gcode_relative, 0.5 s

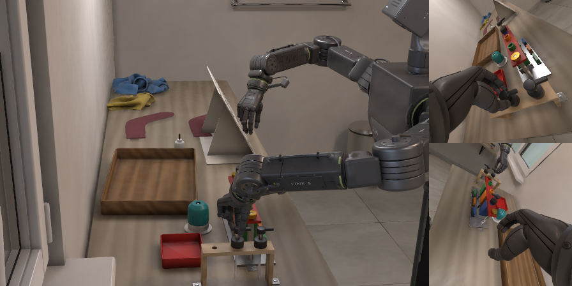R 437 -264 232, 0 0 -100, 57 82 0, 44, tips 12 11 104, 20 68 105, 5 67 105, -8 34 56, -18 33 50. L 559 224 155, 0 0 -100, -26 97 0, 18, tips 12 -22 105, 20 -52 105, 5 -51 105, -8 -34 55, -18 -33 50. Base. Camera 776 1469 835, -12 -93 -35, -99 12 2

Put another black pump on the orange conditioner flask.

T1 G91 G1 X0.0 Y0.0 Z0.0 A0.0 B0.0 C0.0 S44.5
T2 G91 G1 X-1.8 Y-6.2 Z97.1 A0.0 B0.0 C0.0 S0.3
T2 M100 (thumb) 0.3 -8.5 -1.9
T2 M100 (index) -0.8 4.3 -1.5
T2 M100 (middle) -1.0 4.3 -1.7
T2 M100 (ring) 0.1 -0.1 -4.4
T2 M100 (little) 0.5 0.1 -2.4
